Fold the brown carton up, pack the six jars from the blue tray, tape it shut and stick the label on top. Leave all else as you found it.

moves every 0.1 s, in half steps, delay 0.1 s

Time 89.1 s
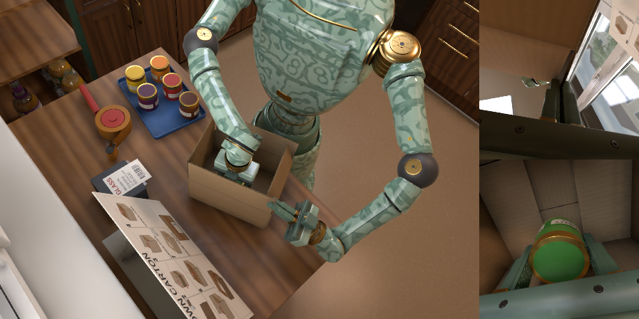C559 R518747372500600501592500460065e491678438 L538719349417458537459500409002e626692360

R499524501
hold
R498510504
hold
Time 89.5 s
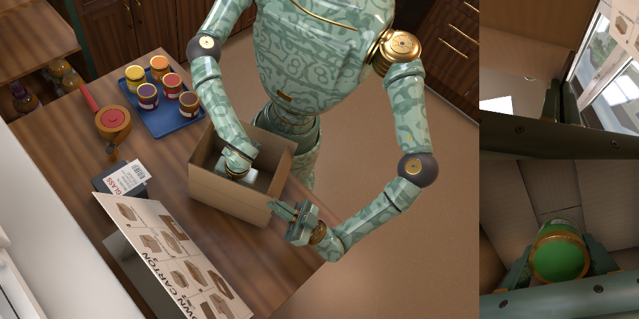C559 R519754372500600500592500461065e493682438 L538720349417458537459500409002e626692361

R500498500500500500500
hold
hold
hold
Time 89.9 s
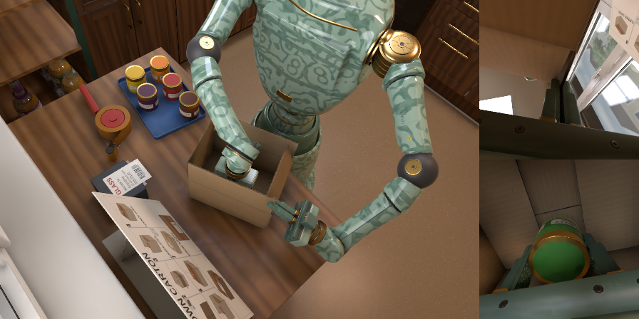C559 R519754372500600500592500460065e493682438 L538720349417458537459500409002e626692360

hold
R501496501
hold
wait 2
R500500500500500500510
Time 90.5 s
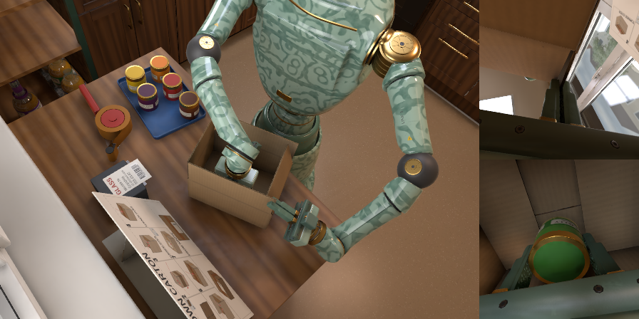C559 R519753372500600500592501461065e493682438 L538720349417458537459500409002e626692361

hold
hold
R501498501
R500490503
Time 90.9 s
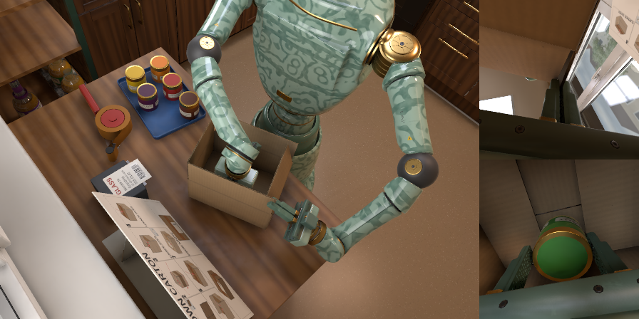C559 R519754372500600501592500461075e493682438 L538720349417458537459500409002e626692361

R498446504
R498398504499500499500
R497368503
R497362503
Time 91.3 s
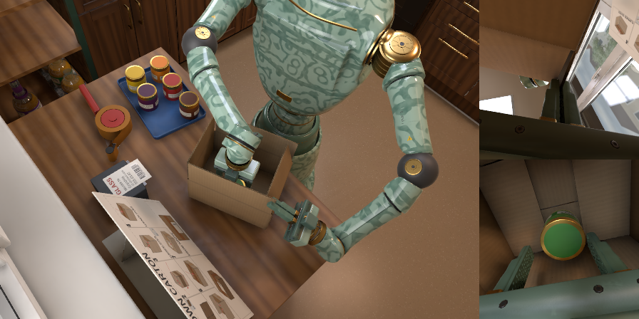C559 R518736373500600499592500461075e489671439 L538720349417458537459500409002e626692361

R490370510
R477384519503502500513
R451408538501508499500
R426434556500514500500
